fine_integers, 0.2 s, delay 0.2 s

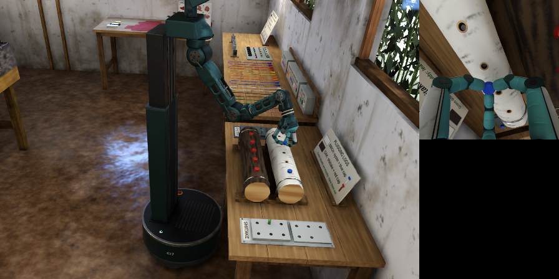R 558 -131 163, 0 1 -100, -71 70 1, 17, tips 0 -17 135, 14 8 136, -14 8 136. Base. Camera 475 -1667 1063, -16 84 -51, 98 22 5
55835,-13093,16300,-12098,28987,147,1680,0,-1719,13527,1420,820,13557,-1430,826,13576,0,0,0

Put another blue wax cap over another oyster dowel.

57340,-21959,15997,-10750,29464,-53,207,0,-1190,13240,542,290,12952,-522,279,12960,-1,0,-4
